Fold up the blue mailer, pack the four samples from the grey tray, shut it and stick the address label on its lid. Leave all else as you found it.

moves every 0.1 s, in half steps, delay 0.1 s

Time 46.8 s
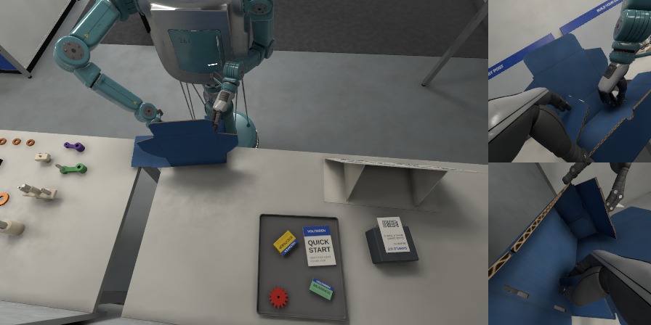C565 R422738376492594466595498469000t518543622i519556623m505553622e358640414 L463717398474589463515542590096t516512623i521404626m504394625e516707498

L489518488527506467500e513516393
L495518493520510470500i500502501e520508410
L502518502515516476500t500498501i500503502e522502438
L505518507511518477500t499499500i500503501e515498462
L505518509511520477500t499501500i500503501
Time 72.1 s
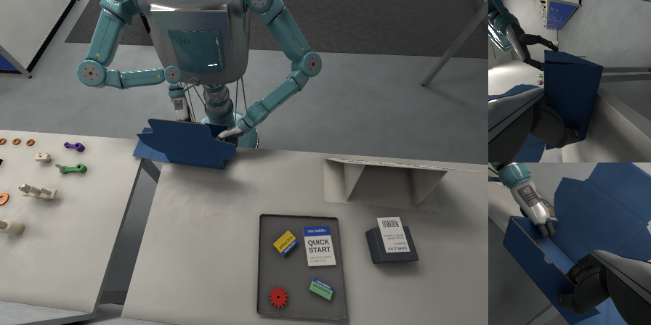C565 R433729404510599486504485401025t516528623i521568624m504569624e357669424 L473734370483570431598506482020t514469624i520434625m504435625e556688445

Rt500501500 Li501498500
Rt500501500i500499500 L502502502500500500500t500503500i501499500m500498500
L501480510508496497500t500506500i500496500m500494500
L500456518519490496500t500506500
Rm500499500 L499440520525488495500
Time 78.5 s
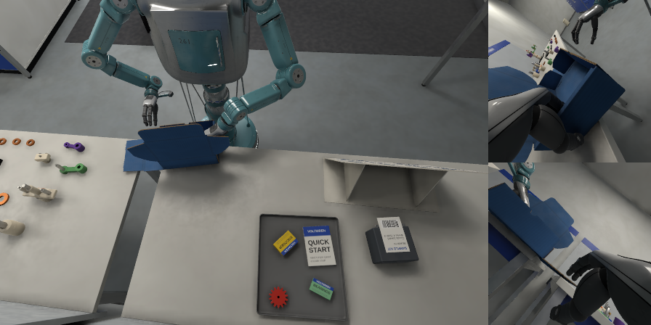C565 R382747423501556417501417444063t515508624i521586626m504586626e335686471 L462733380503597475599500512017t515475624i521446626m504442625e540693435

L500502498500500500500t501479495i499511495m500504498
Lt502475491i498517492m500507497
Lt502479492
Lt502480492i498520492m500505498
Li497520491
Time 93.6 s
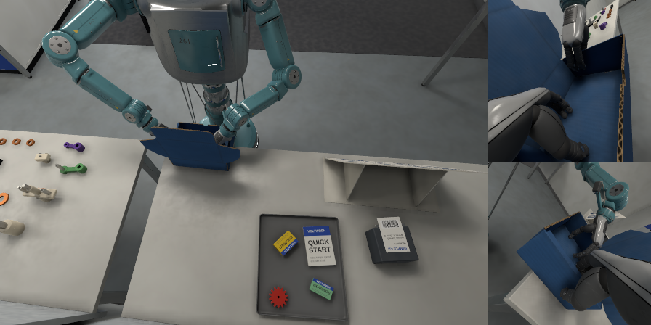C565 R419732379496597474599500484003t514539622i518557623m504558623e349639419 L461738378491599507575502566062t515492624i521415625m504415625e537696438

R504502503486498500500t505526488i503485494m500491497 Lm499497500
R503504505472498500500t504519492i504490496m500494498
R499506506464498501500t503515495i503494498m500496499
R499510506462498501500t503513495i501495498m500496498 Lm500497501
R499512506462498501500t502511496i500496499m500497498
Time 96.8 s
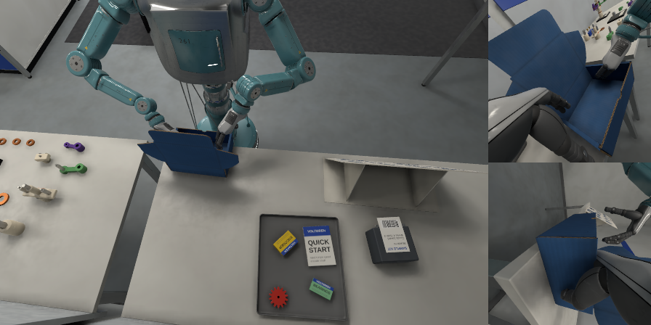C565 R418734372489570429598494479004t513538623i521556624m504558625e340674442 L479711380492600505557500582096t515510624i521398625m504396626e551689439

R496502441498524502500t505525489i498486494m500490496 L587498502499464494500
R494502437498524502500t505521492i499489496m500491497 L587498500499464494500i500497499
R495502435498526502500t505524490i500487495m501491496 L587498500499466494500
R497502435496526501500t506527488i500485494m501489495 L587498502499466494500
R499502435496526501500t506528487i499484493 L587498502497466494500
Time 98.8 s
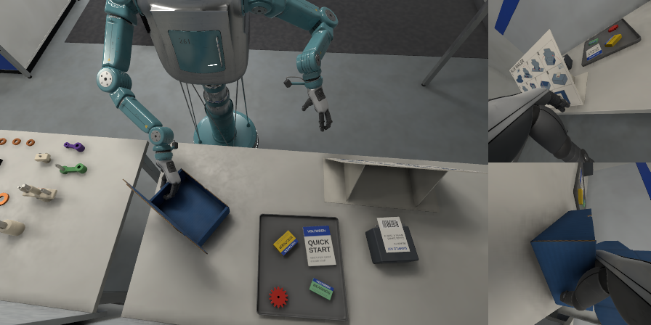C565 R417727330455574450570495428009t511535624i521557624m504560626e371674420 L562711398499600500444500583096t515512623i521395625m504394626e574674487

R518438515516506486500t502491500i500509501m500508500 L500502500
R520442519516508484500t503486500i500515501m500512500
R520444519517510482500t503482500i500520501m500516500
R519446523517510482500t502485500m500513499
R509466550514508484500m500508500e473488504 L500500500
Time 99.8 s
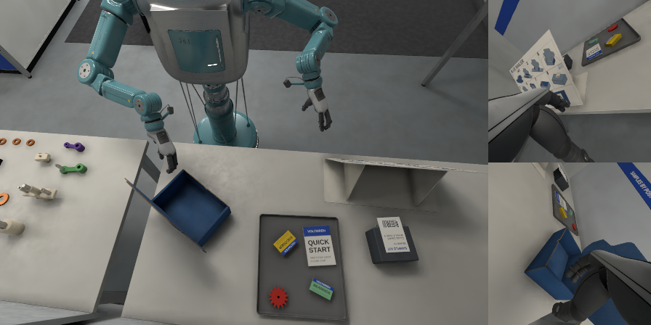C565 R421708356474593474561495421052t515513624i522580625m504580626e355670426 L562711398500600500444500583096t515512623i521395625m504394626e574674487

R483500593510502485500
R486500587510502487500
R492502555e470498524
R497502520504500499500e489494507
hold
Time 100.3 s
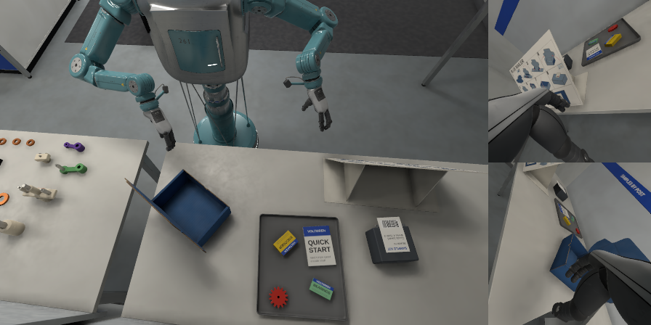C565 R418708375483597481560494420052t515513624i522580625m504580626e345671434 L562711398500600500444500583096t515512623i521395625m504394626e574674487

hold
hold
hold
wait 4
B501502495
B502505486
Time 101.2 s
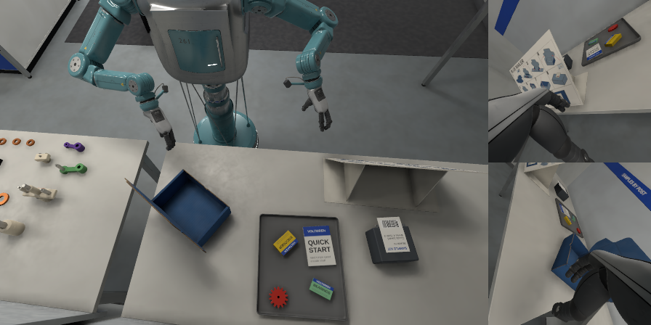C565 R418708375483597482560495420052t515513624i522580625m504580626e345671434 L562711398500600500444500583096t515512623i521395625m504394626e575674486

B504508476
B506511466
R500502500 B507515457
B509518449
B510520442
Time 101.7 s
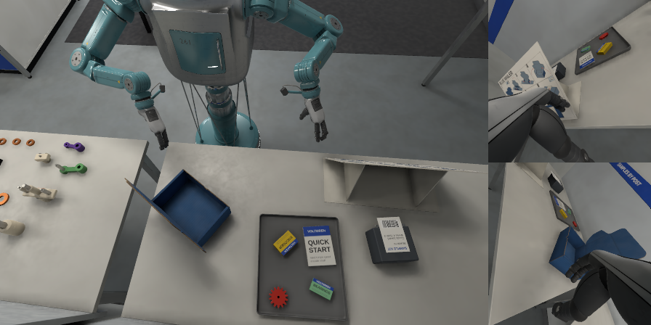C565 R411708376481597483551495414052t515513624i522580625m504580626e345671442 L556711384500600500453500588096t515512623i521395625m504394626e578674471

B511522435
B512523430
B514525426
B515526422
B515527420
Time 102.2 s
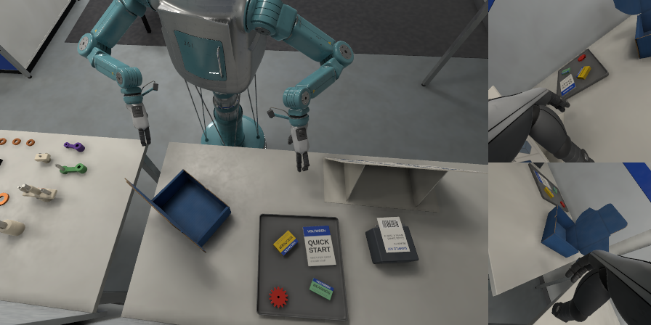C565 R393708383478597489526495403052t515513624i522580625m504580626e348672467 L535711350500600500479500598096t515512623i521395625m504394626e579674423

B514527420
B514526420
B514525422
B514525425
B513524430
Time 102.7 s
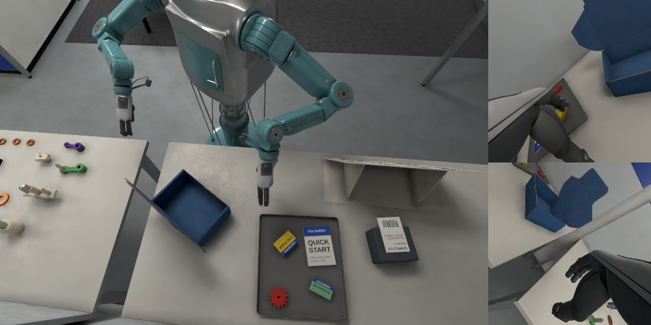C565 R376708396475597496496495400052t515513624i522580625m504580626e358672489 L502711322500600500509500600096t515512623i521395625m504394626e566674379

L500500500500500500500 B511522436
B510519442
B509517449
B507514457
B505512467
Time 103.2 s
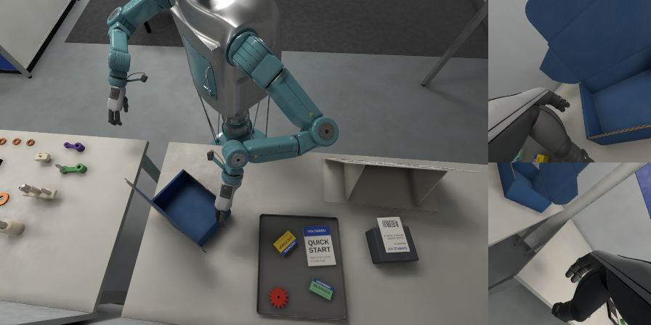C565 R367708407475597502475495403052t515513624i522580625m504580626e368672500 L475711308500600500530500596096t515512623i521395625m504394626e552673354

B504508476
B502505486
hold
hold
B500500500
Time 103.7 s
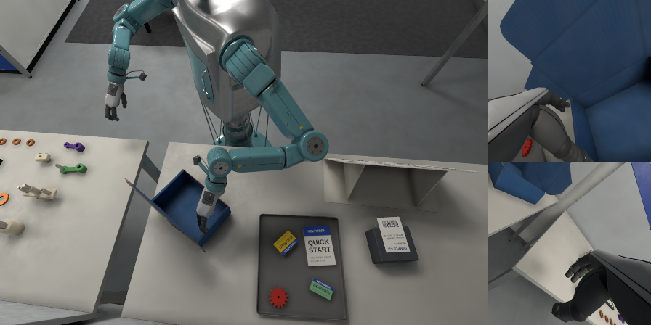C565 R365709411475597504468495405052t515513624i522580625m504580626e372672504 L464711305500600500537500593096t515512623i521395625m504394626e545674345

hold
hold
hold
hold
hold
hold
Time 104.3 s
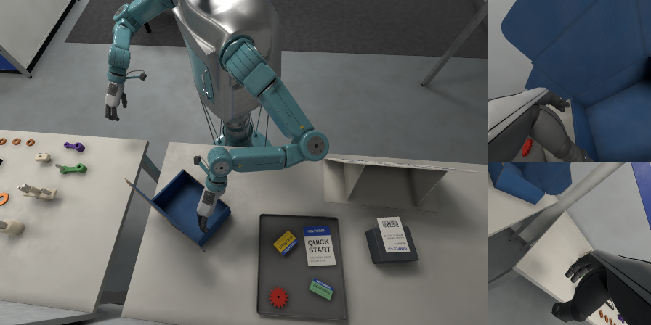C565 R365708412475597504468495406052t515513624i522580625m504580626e372672504 L464711305500600500537500593096t515512623i521395625m504394626e545674345

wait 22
L525504493500484500500
L552506487500468500500
L565508483500462500500
L565510483498462498500
L565510483498460498500
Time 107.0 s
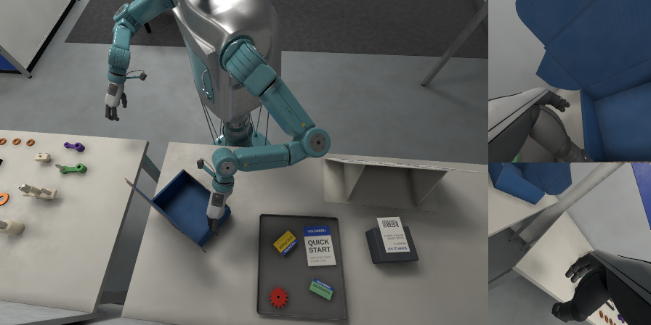C565 R365708412475597504468495405052t515513624i522580625m504580626e372672504 L475712302500600500517500599096t515512623i521395625m504394626e548677352

L565508485500460498500
L565508483500460500500
L563510482498462500500e509506521
L563510482498462498500
L565508485500462498500
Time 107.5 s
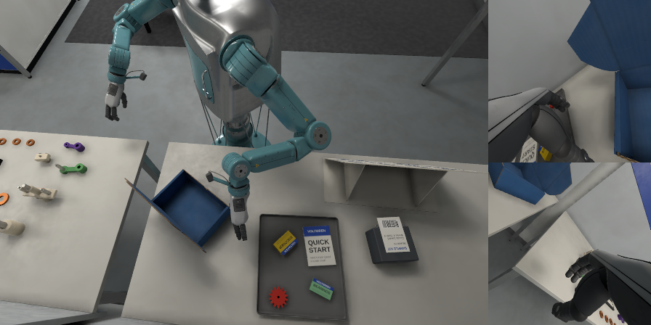C565 R365709412475597504468495405052t515513624i522580625m504580626e372672504 L492715298500600499481501598096t515512623i521395625m504394626e550680358

L565508485500460498500
L563508484500460498500
L563508482498462500500
L563510482498462500500
L565508483498462498500e499502504
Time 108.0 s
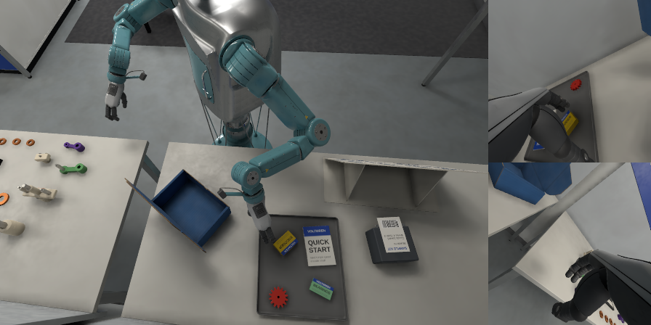C565 R365708412475597504468495406052t515513624i522580625m504580626e372672504 L509717294500600499448501585096t515512623i521395625m504394626e550683363

L563508482500462498500e498500500
L563508482500462498500e496504499
L565510485500460498500e494506499
L565508485498460498500
L563508482498462500500
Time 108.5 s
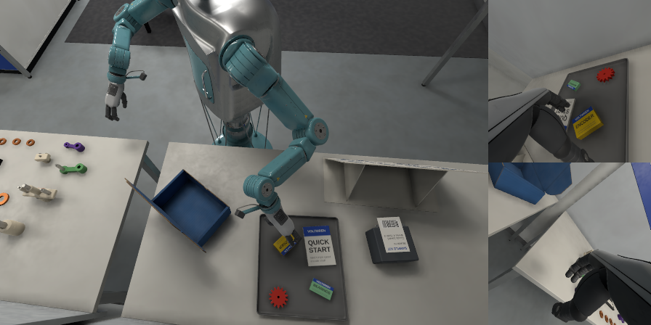C565 R365708412475597504468495406052t515513624i522580625m504580626e372671504 L526719289502600500421501561096t515512623i521395625m504394626e549684363

L563510482498462500500
L565508483498462498500
L563508482500462498500
L563508482500462498500
L563508484498460498500
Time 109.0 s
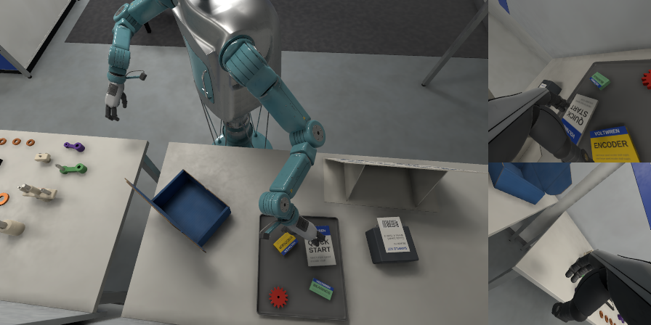C565 R365708412475597504468495406052t515513624i522580625m504580626e372671504 L542722285502600500405502531096t515512623i521395625m504394626e546685359

L565508485498462500500e493490475
L565508483498462500500e494486471
L559508484500464498500
L536504491500478498500
hold
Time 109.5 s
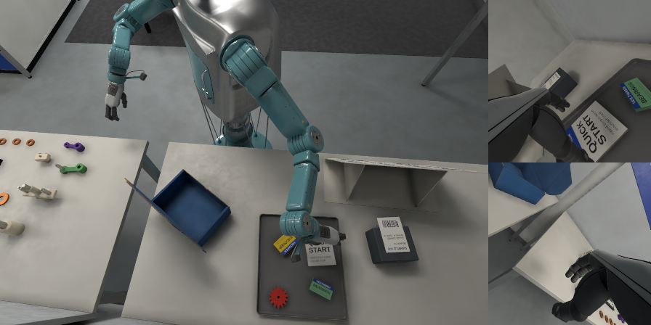C565 R365708412475597504468495405052t515513624i522580625m504580626e372672504 L558724281502600500400502499096t515512623i521395625m504394626e544682353

L502500500498498500500
hold
hold
hold
hold
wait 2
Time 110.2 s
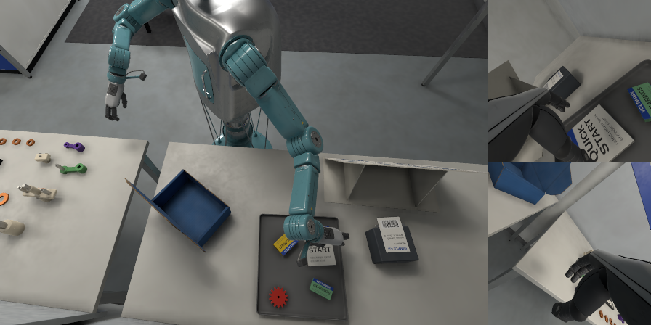C565 R365708412475597504468495406052t515513624i522580625m504580626e372672504 L559724281502600500400502495096t515512623i521395625m504394626e543682352

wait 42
L496538499
L494574501
L496576501
L498554500
L500530500
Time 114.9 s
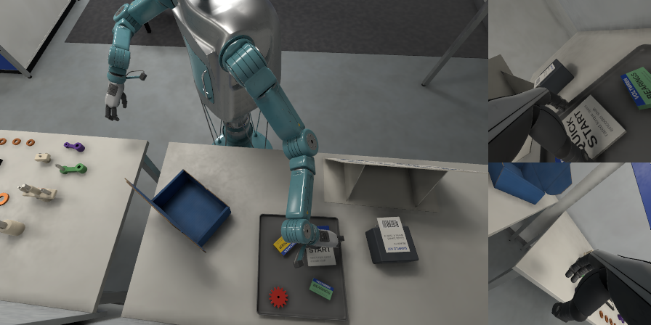C565 R365709411475597504468495406052t515513624i522580625m504580626e372672504 L558736281502600500400502495096t515512623i521395625m504394626e540685353

L500510500
hold
Lt500492502i500503501m500502500
Lt500486502i500509501m501508500
Lt500483502i500512501m501512500
Lt500498500m500512500
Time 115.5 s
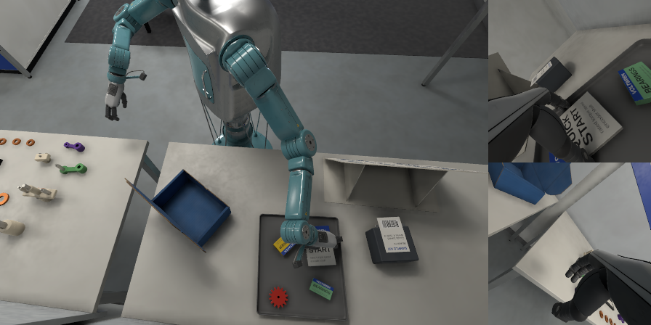C565 R365708412475597504468495406052t515513624i522580625m504580626e372672504 L558739281502600500400502496093t515507624i521400626m504398625e539686353

Lt500497501i500500501m499500500
Lt500488502i500504501m500501500
Lt501479503i499509502m500502501
Lt501474502i499514502m500506501
Lt501475502m500507501
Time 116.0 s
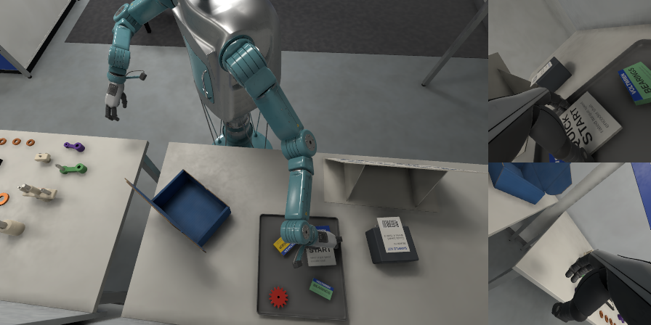C565 R365709412475597504468495406052t515513624i522580625m504580626e372672504 L558739281502600500400502496091t515506624i521401626m504400625e539686353

Lt501477502i500514502
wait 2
L502500500
L502492500
L500476500
L500444500
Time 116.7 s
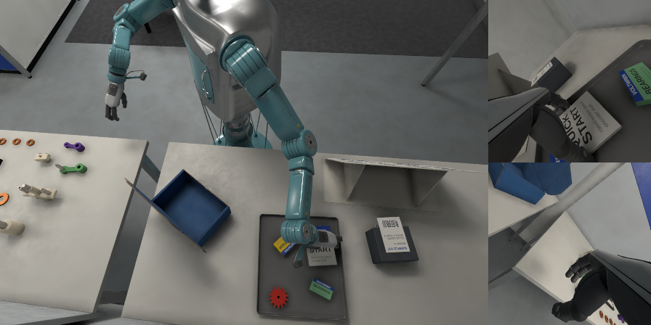C565 R365709411475597504468495405052t515513624i522580625m504580626e372672504 L558738281502600500400502495090t515505624i521401626m504400626e540686353

L500422500e523476495
L500444500
L500478500
hold
hold
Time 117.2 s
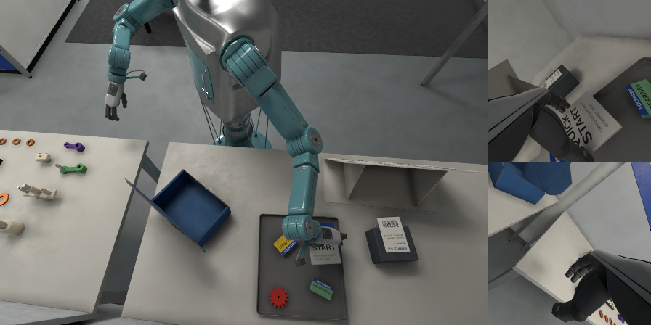C565 R365708411475597504468495406052t515513624i522580625m504580626e372672504 L558726281502600500400502495090t515505624i521401626m504400626e543683352

L473496502500516500500
L449492503500532500500
L437490506500538498500
L437492506500538500500
L439492506502538500500
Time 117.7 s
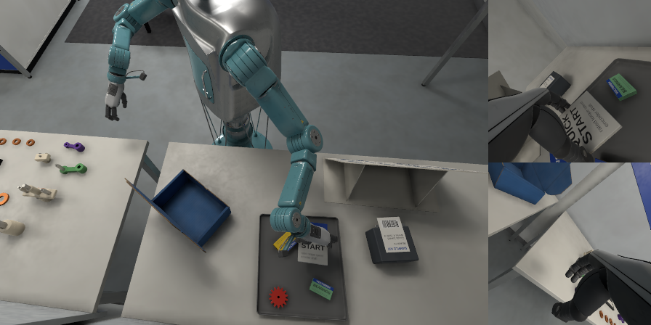C565 R365708412475597504468495406052t515513624i522580625m504580626e372672504 L548724282503600499401503517090t515505624i521401626m504400626e544684355

L439490506502538500500
L437490506500538502500e511496510
L437490506500538502500
L437490506500538500500
L439490506500538500500
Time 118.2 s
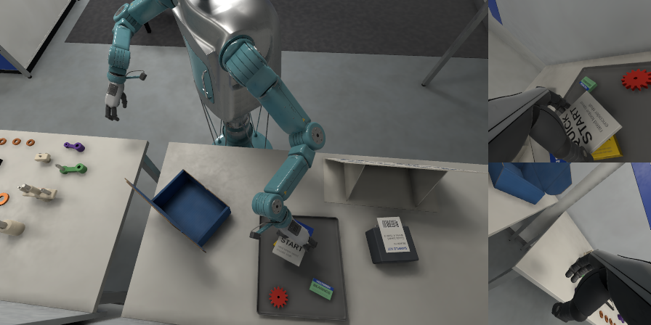C565 R365708412475597504468495406052t515513624i522580625m504580626e372671504 L532722283503600498413503550090t515505624i521401626m504400626e546684358

L439490506502538502500
L437490506502538502500
L437490506500538500500
L437490506500538500500e507488493
L439490504500538500500
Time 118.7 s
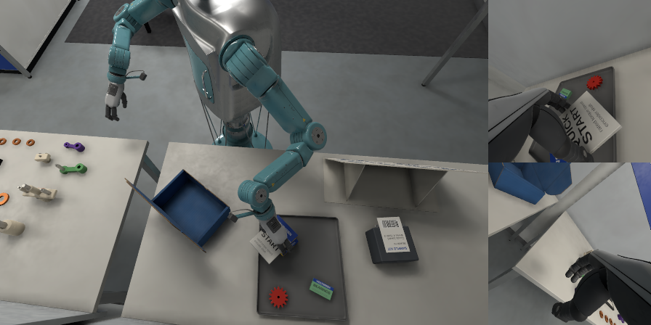C565 R365708412475597504468495406052t515513624i522580625m504580626e372671504 L513719284502600498438503579090t515505624i521401626m504400626e547682358

L439490504500538502500
L437490506500538502500
L437488506500538500500
L439490506500538500500
L439490506500538502500
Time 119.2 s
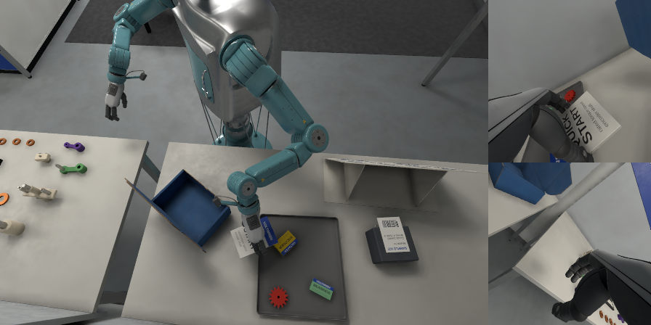C565 R365709412475597504468495406052t515513624i522580625m504580626e373671504 L498717285502600497466503594090t515505624i521401626m504400626e547680355

L437490506502538502500e499484478
L438490508502538500500e497482475
L439494520500538500500t500478502i499515502m501507500e498486484
L441498532500536502500e499492492
L442500541500534502500
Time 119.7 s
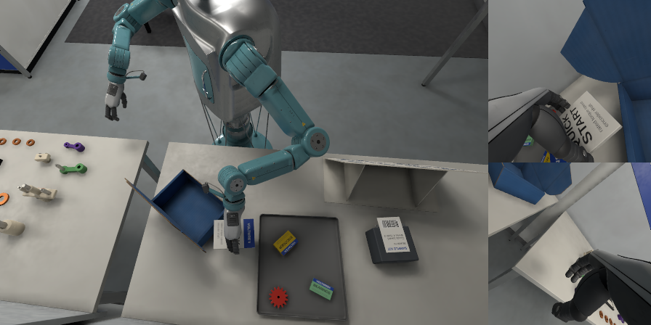C565 R365708411475597504468495406052t515513624i522580625m504580626e372671504 L481715290500600497503503600090t515505624i521401626m505400625e546676349

L442498543500534500500
L442498543500536500500
L442500543502536500500
L442500543502534502500
L442500541500534502500e487488476
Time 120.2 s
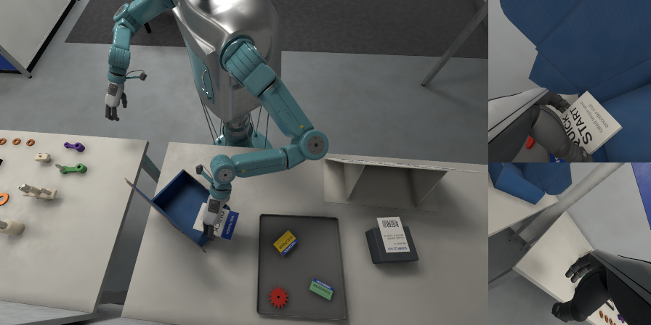C565 R365708412475597504468495406052t515513624i522580625m504580626e372671504 L465715301500600498534502594090t515505624i521401626m505400625e544675346

L442500543500536500500
L440500542500536500500
L440498540502534502500
L446498539502532502500
L467500524500520500500
